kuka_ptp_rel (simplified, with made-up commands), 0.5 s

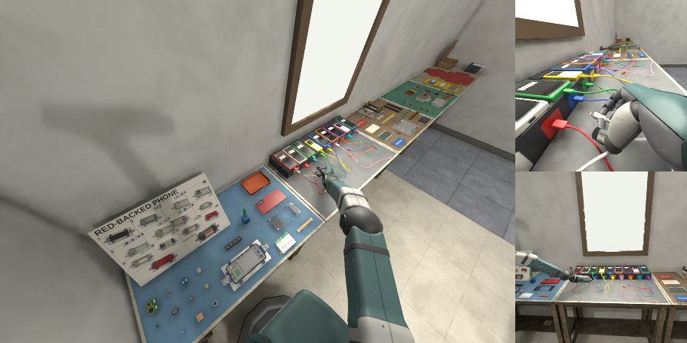R joints -38 83 48 -8 59, 688 538 30, 7 71 -70, 100 -9 1, 0, tips 16 38 104, 18 57 108, 6 45 63. Torso joints 698. Base. Head 52 50. Camera -12 234 825, 40 51 -77, 79 -62 0

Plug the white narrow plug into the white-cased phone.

PTP_REL {A1 0.16, A2 5.70, A3 -6.40, A4 -0.57, A5 1.70}
